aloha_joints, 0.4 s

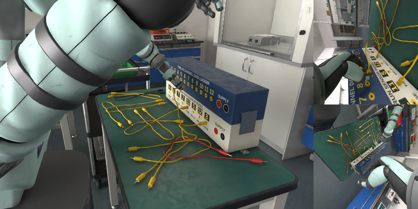R joints 136 54 -68 77 153 -122 -1, 499 -98 452, 46 -39 -80, 0 90 -44, 8, tips 13 25 105, 13 54 105, 6 37 63. L joints 108 94 -102 111 135 -25 -76, 569 267 160, 65 1 -76, -7 100 -5, 2, tips 14 -29 104, 13 -49 106, 5 -38 52. Torso joints 177. Base. Camera 255 -554 458, 24 89 -39, 97 -26 -1
[1.889, 1.636, -1.781, 1.936, 2.352, -0.439, -1.332, 0.03, 0.014, -0.029, 0.104, 0.013, -0.049, 0.106, 0.005, -0.038, 0.052, 2.377, 0.939, -1.184, 1.339, 2.667, -2.127, -0.020, 0.10, 0.013, 0.025, 0.105, 0.013, 0.054, 0.105, 0.006, 0.037, 0.063, 0.177, 0.000, 0.000, 0.000]

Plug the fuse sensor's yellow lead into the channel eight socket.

[1.754, 1.627, -1.661, 1.908, 2.449, -0.382, -1.591, 0.01, 0.014, -0.040, 0.101, 0.015, -0.037, 0.102, 0.005, -0.038, 0.052, 2.377, 0.939, -1.184, 1.339, 2.667, -2.127, -0.020, 0.10, 0.013, 0.025, 0.105, 0.013, 0.054, 0.106, 0.005, 0.037, 0.062, 0.177, 0.000, 0.000, 0.000]
